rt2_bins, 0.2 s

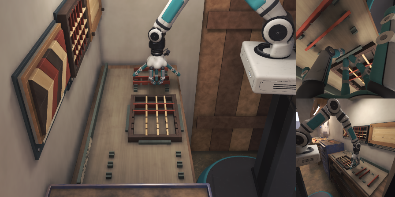R 550 -114 94, 0 0 -100, -10 100 0, 17, tips 0 -16 147, 113 -36 129, 10 13 147, -10 14 147, -113 -36 129. Base. Camera 464 1218 881, 8 -83 -56, -100 -9 -1

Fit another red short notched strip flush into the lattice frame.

0 139 93 123 128 128 128 228 128 128 128 128 128 128 128 128 128 128 128 128 128 128 128 128 128 128
